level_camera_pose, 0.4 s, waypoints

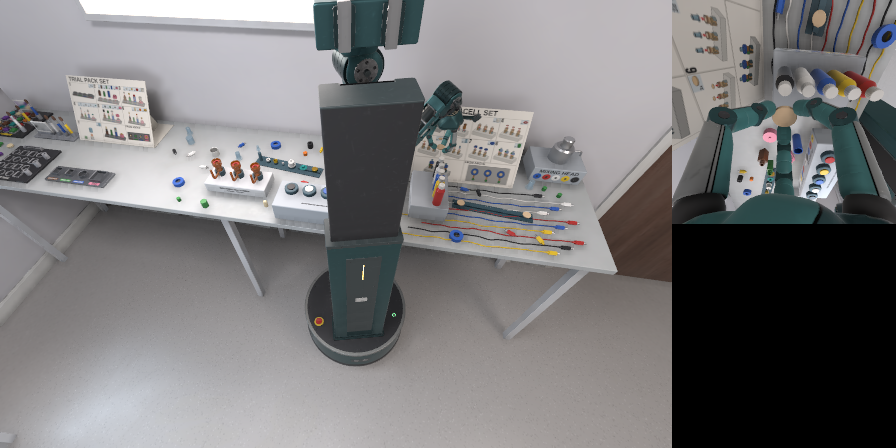R 361 760 951, 1 100 -1, -60 0 -80, 26, tips 0 -20 152, 18 11 152, -19 11 152. Base. Camera 986, -3 79 62, 100 3 0
R590690488501600499440500420026t500500500i500500500m500500500 B500500500

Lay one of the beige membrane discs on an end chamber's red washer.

R564690503501600502481502402011t500505498i493496497m506496497
